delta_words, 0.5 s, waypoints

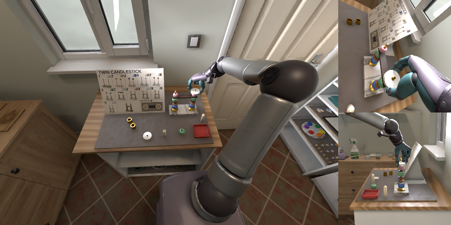R 160 547 604, 0 100 0, -84 0 54, 46, tips 15 15 124, 24 76 125, 6 75 125, -10 41 57, -22 41 51. Base. Head -4 52. Camera 753, 0 78 62, 100 0 0

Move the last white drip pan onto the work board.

R left 17 up 45 near 10 ccw 1 close 15t502529493i498484497m500485496r500502499l500501499 B500500500
